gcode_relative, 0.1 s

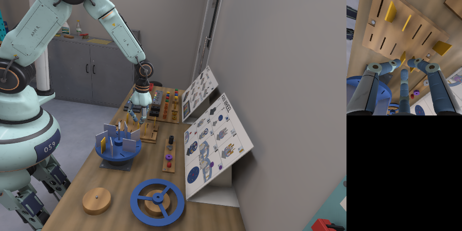R 415 174 95, -1 0 -100, 100 10 -1, 18, tips 0 -17 147, 15 8 146, -14 9 146. Base. Camera 607 -606 569, -4 88 -47, 98 12 14

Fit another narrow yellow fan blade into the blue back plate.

G91 G1 X0.7 Y-0.3 Z-5.8 A0.0 B0.0 C0.0 S18.3
